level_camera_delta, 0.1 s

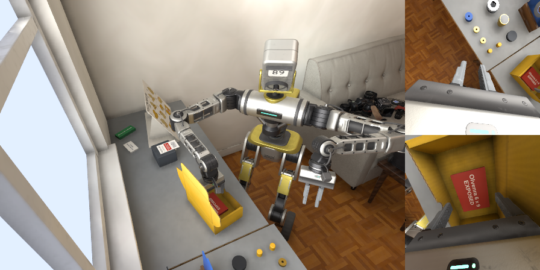R -30 920 713, 0 100 -1, -83 0 -55, 99. L 327 770 552, -17 91 -39, -92 0 39, 29. Base. Camera 1000, -5 62 78, 100 8 0

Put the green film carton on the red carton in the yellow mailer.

R500469500500500500500 L500500500 B500500500
